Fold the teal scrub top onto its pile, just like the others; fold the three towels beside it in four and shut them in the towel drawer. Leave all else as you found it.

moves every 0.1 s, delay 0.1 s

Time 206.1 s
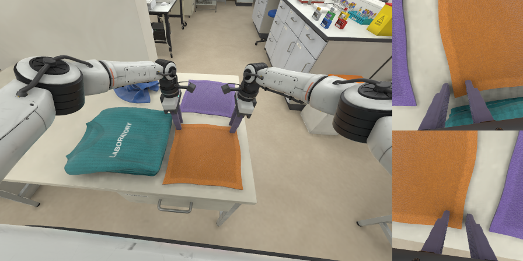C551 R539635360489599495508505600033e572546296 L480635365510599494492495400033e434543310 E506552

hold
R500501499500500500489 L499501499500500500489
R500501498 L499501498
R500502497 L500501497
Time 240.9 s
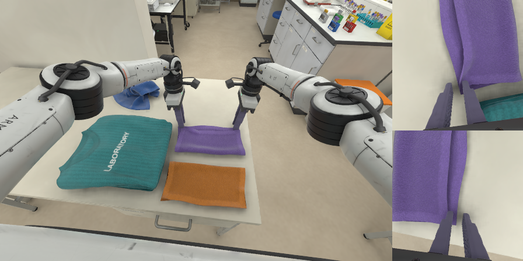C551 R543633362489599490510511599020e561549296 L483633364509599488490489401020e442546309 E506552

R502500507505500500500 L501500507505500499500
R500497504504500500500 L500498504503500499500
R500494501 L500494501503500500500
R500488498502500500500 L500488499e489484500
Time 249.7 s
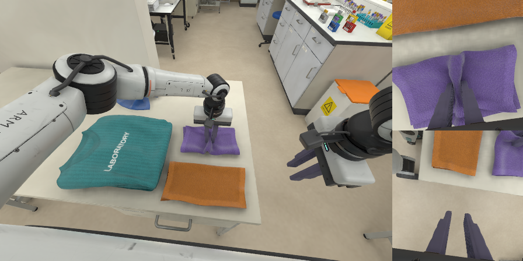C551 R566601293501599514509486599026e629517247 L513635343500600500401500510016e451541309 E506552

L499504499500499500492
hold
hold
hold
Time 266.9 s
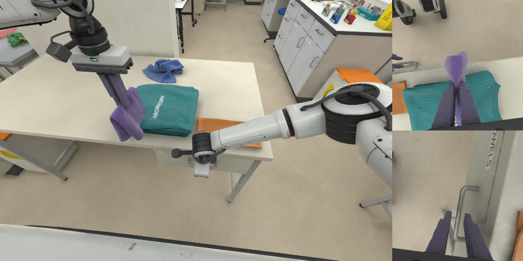C551 R505654322503597522511478597026e566547296 L441584341500600500401500511010e388516289 E506552

R500514504
R500513503
R500509502
R501506501
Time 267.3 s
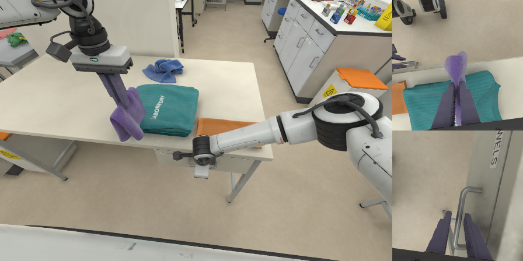C551 R505660323503597522511478597026e565551296 L441584341500600500401500511010e388516289 E506552

hold
hold
hold
R499500500500500500474
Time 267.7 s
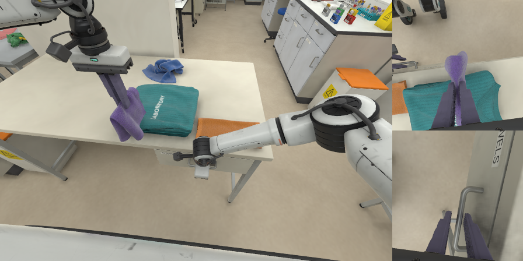C551 R506661323502597522511477597026e565553295 L441584341500600500401500511010e388516289 E506552

hold
R500500500
hold
hold
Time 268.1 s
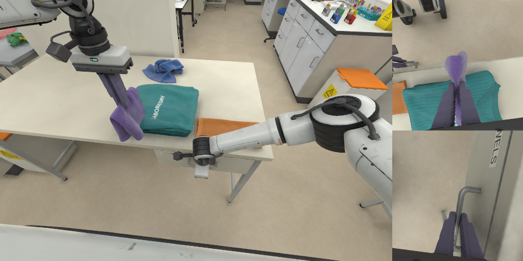C551 R505661324503597523511477597011e565553295 L441584341500600500401500511010e388516289 E506552

hold
hold
hold
R500500496
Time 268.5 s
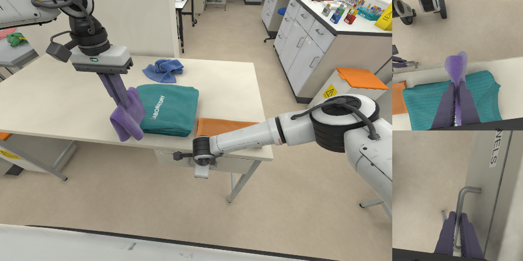C551 R505661324503597523511477597011e564553295 L441584341500600500401500511010e388516289 E506552

R500500494
R499500492
R499500489
R499500488
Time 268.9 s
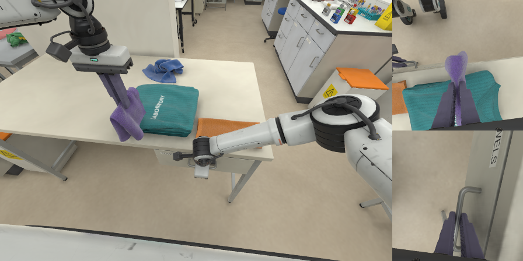C551 R505661323503597523511477597011e565552295 L441584341500600500401500511010e388516288 E506552

R499500488
L500499499
hold
hold
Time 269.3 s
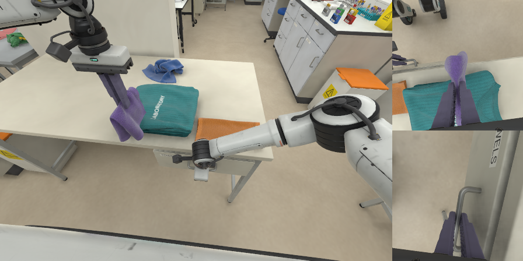C551 R505661321503597523511476597011e565553295 L441584341500600500401500511010e388516289 E506552

R500500494e498497501
R500500493
R499500492
R499500490
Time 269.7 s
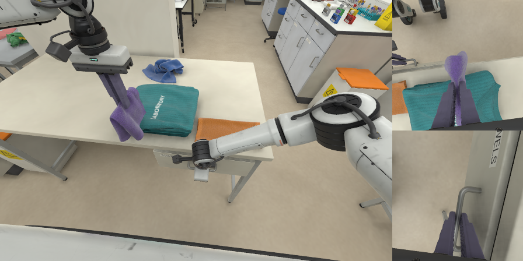C551 R505661321503597523511476597011e564552295 L441584341500600500401500511010e388516288 E506552

R499500488498500500500
R499500487
R499500486
R498500484498500500500
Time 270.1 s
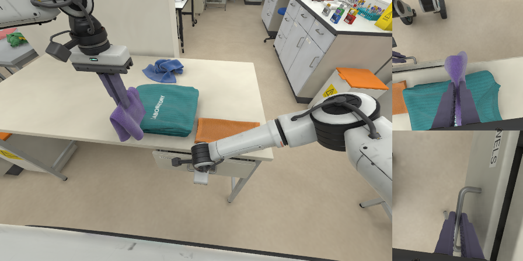C551 R505661318502597523511477597011e564552295 L441584341500600500401500511010e388516288 E506552

R498500482
R498500481497500500500
R498500481
R498500480497500500500
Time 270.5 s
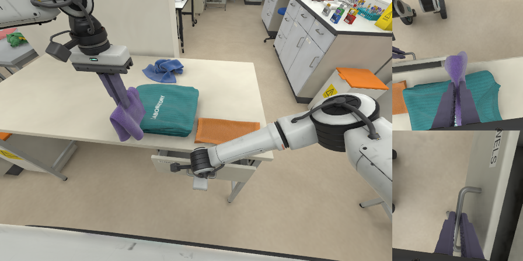C551 R504661313502598522511478597011e564552295 L441584341500600500401500511010e388516288 E506552

R498500479
R497500478497500500500
R497500478
R497500478
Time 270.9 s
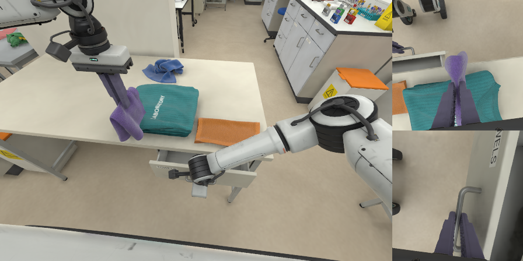C551 R503661306502598521511479597011e564553295 L441584341500600500401500511010e388516288 E506552

R497500478497500500500
R497500477
R497500477497500500500
R497500477
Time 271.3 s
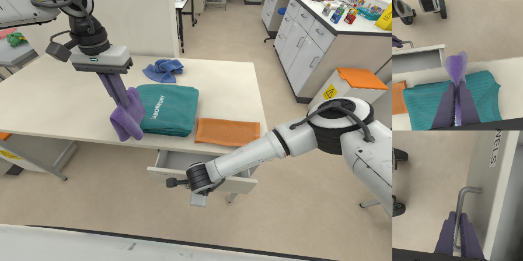C551 R502661299502598519511481597011e564554295 L441584341500600500401500511010e388516288 E506552

R497500478497500500500
R497500478e496501500
R497500479497500501500e496501500
R497500479
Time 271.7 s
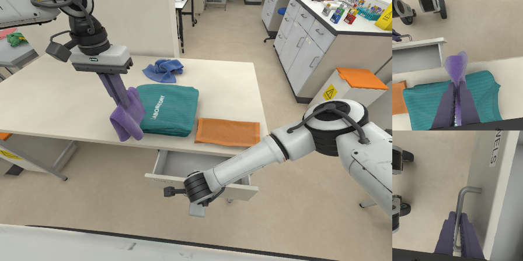C551 R501661292502598518511482598011e562555295 L441584341500600500401500511010e388516289 E506552

R497500480
R497500480497500501500
R497500482
R498500483
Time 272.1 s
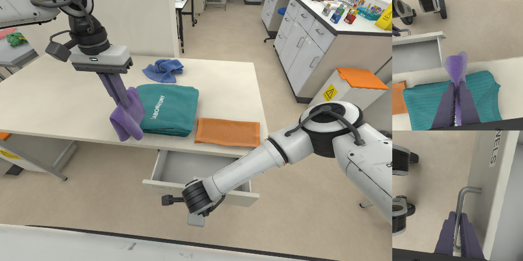C551 R501661286502599516511483598011e561556295 L441584341500600500401500511010e388516289 E506552

R498500484
R498500485497500500500
R498500487
R498500489
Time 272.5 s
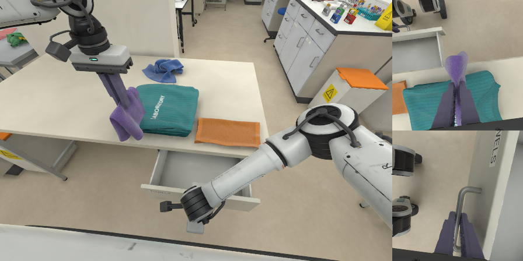C551 R500661281502599515512484598011e560557294 L441584341500600500401500511010e388516289 E506552

R498500490
hold
R499500493
hold
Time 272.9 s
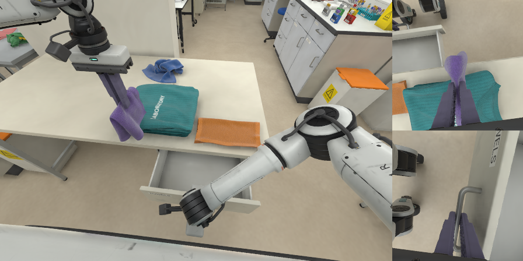C551 R500661280502599515511485598011e560558294 L441584341500600500401500511010e388516289 E506552

hold
R499500495
hold
R499500494
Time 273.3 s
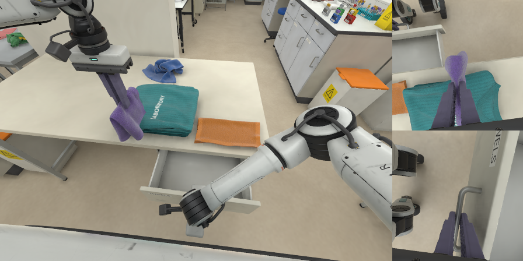C551 R500661280502599515511485598011e560558294 L441584341500600500401500511010e388516289 E506552

R499500493
R499500492498500501500
R498500490
R498500488497500501500
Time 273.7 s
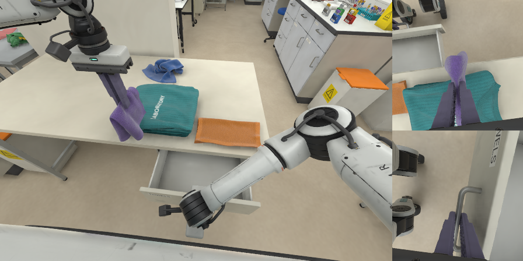C551 R500661279502599515511485598011e560558294 L441584341500600500401500511010e388516289 E506552

R498500487
R498500487497500501500
R498500486497500501500
R498500485496500501500
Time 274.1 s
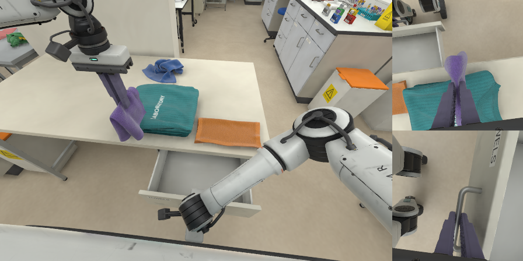C551 R499661276502599513511487598011e559559294 L441584341500600500401500511010e388516288 E506552

R498500484
R498500484497500501500
R498500485497500501500
R498500486497500501500
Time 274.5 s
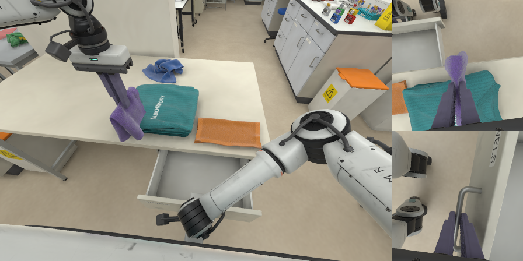C551 R499661271501599511511489599011e559560293 L441584341500600500401500511010e388516289 E506552

R498500487497500501500
R498500487497500501500
R498500489497500501500
R498500490
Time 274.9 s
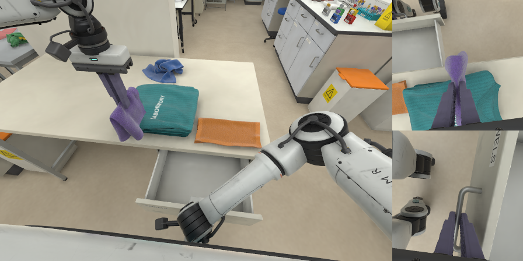C551 R498661268501600509512491599011e558561293 L441584341500600500401500511010e388516289 E506552

hold
R499500493
hold
hold
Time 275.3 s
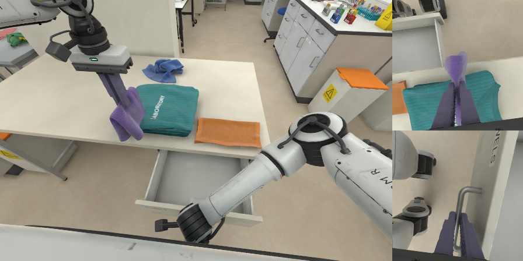C551 R498661267501600509512491599011e558561293 L441584341500600500401500511010e388516289 E506552

hold
R499500495498500500517
R499500496
R499500497
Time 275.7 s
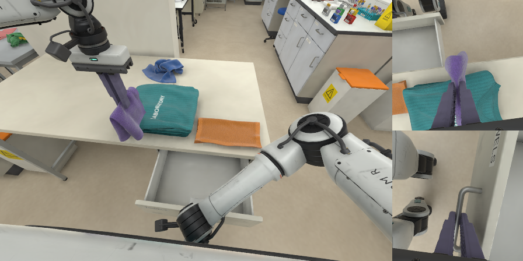C551 R498661267501600508512492599011e558561293 L441584341500600500401500511010e388516289 E506552

R499500498
R500498500
R500496501499500501500
R501492500
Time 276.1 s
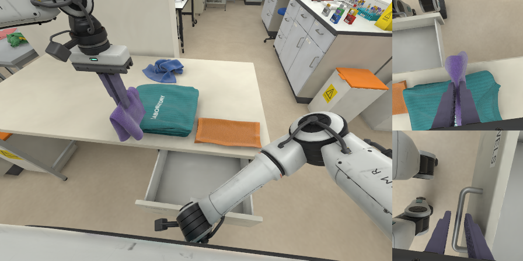C551 R498660267501600507512493599028e558561293 L441584341500600500401500511010e388516289 E506552

R501489499498500500500e502490503
R501487499
R501485499498500500500
R502484499498500500500
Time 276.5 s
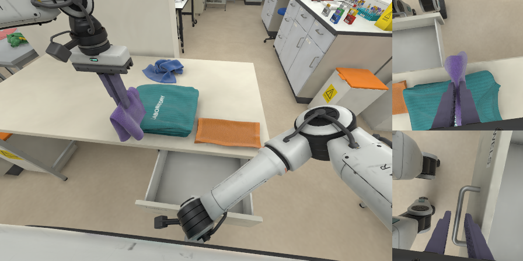C551 R499654267500600504512496599028e560557295 L441584341500600500401500511010e388516289 E506552

R503485500498500500500
R504486499497500500500
R505486500
R509487499498499500500
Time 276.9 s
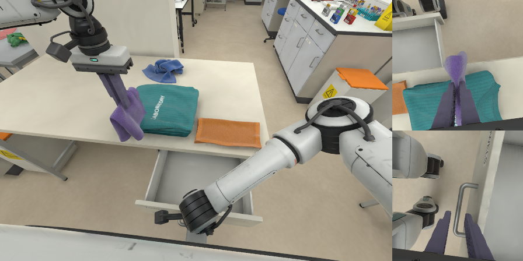C551 R500648266500600501511499599028e564553295 L441584341500600500401500511010e388516289 E506552

R514487499497499500500
R518486499497499501500
R520487499497499501500
R521488499497499500500
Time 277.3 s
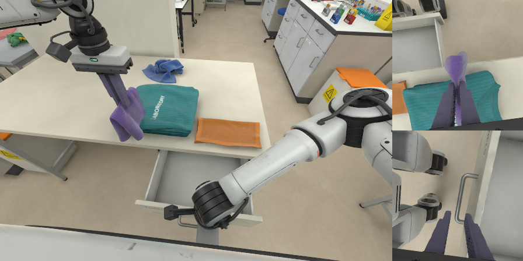C551 R507643266499600497510503599028e570549295 L441584341500600500401500511010e388516289 E506552

R522488499498499500500
R523490500499498500500e523486495
R523491503499497500500e521484494
R524492508500496499500
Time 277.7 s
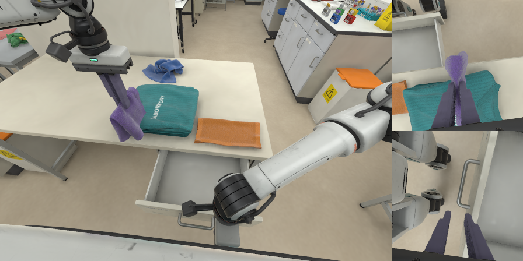C551 R517637266499600495507505600028e584541293 L441584341500600500401500511010e388516289 E506552

R526493513500495500500
R528494518500493500500
R529495521500492500500
R530495523500492500500
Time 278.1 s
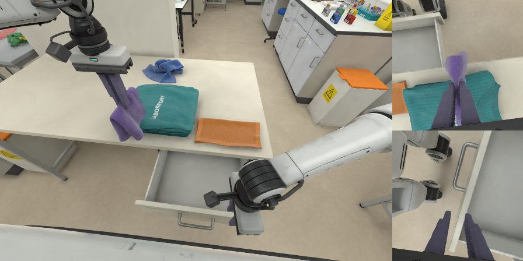C551 R528635272499600495498505600028e594536289 L441584341500600500401500511010e388516289 E506552

R531494523500491500500
R531494521500490500500
R532494519500490500500
R533493515501489500500
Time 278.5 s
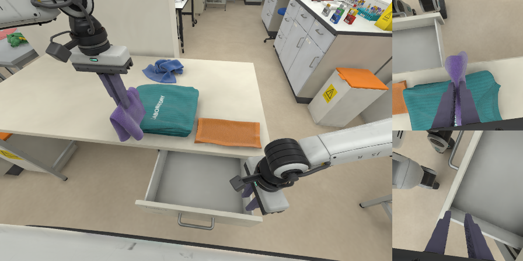C551 R541632282499600495485505599028e607530280 L441584341500600500401500511010e388516289 E506552

R534491512501488500500e527496472
R537490510501487499500e527499469
R540489510501486499500e528502464
R543488509502484499500e527504459
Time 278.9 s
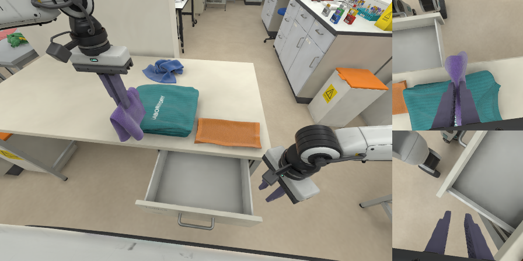C551 R557628287499600496467504594028e619528268 L441584341500600500401500511010e388516289 E506552

R545487509502482499500
R545487508502481499500
R545487508502481499500
R544487506502481499500
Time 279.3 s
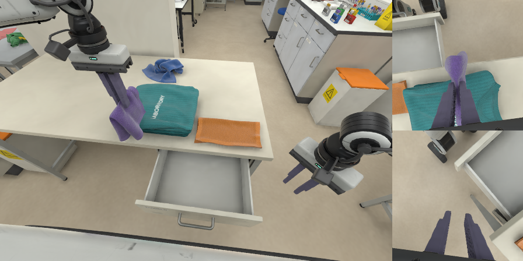C551 R579621291500600499440501580028e631529244 L441583341500600500401500511010e388516289 E506552

R542487506503482499500
R539489506503483499500
R535490505502485499500
R530491504502487499500
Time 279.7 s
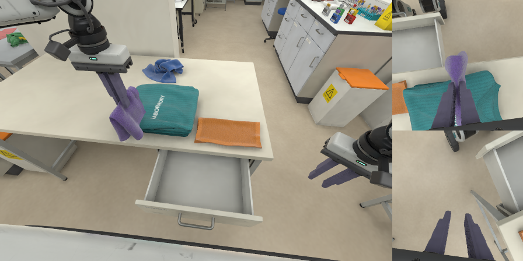C551 R594616294500600503424498565028e635531232 L441583341500600500401500511010e388516289 E506552

R525493503501489499500
R517495503501492499500
R510496502501496499500
R505498501
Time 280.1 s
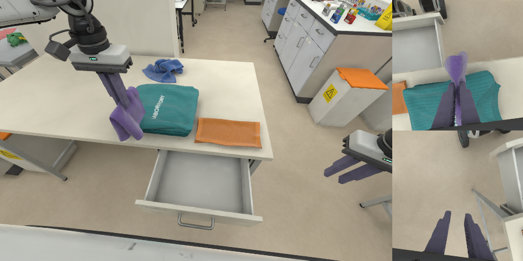C551 R604614295500600505415497553028e635533225 L441583341500600500401500511010e388516289 E506552

R502500500500499500500
hold
hold
L503500499
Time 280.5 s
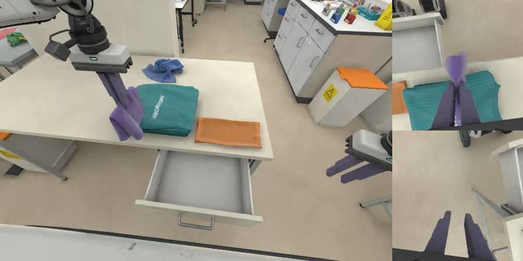C551 R605613295500600505415497552028e635533224 L441583341500600500401500511010e388516289 E506552

L506501497
L511503493
L515504490
L520505488
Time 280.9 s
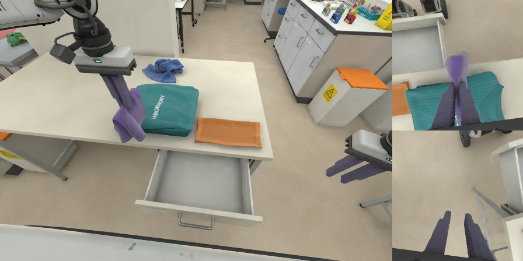C551 R605613295500600505415498552028e635533224 L445584339500600500401500511010e389516289 E506552

L524506486
L528507483e511496508
L532508482e513495509
R500500500 L534509481e516497511
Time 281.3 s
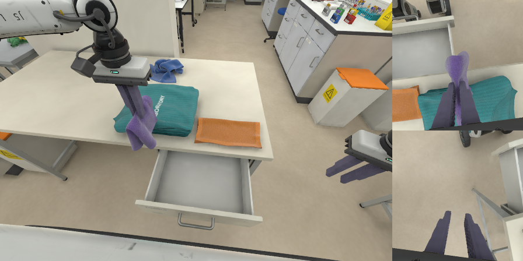C551 R605614295500600505415498552028e635533224 L456587333500600500401500511010e392516292 E506552

L536510479e520499513
L539510479e523498514
L541511478
L541511478
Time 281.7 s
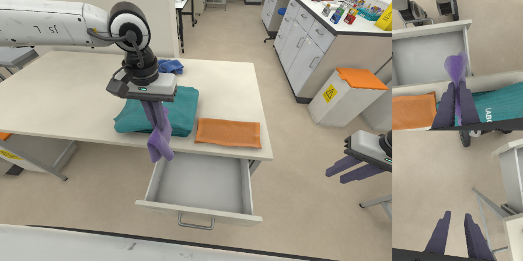C551 R605614295500600505415498552028e635533224 L472592324499600500401499511010e401515298 E506552

L541512479
L542512480
L542512481e539502512
L541513482e538500509
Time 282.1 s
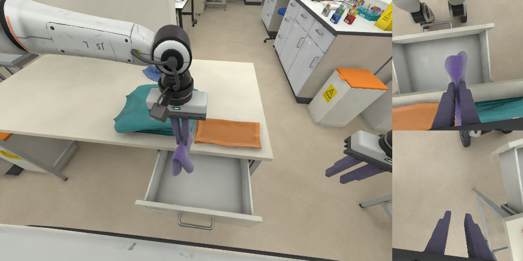C551 R605614295500600505415498552028e635533224 L491598314499600500401499511010e416515304 E506552

L539513483500500499500e538503507
L538513486
L536513489
L534513490
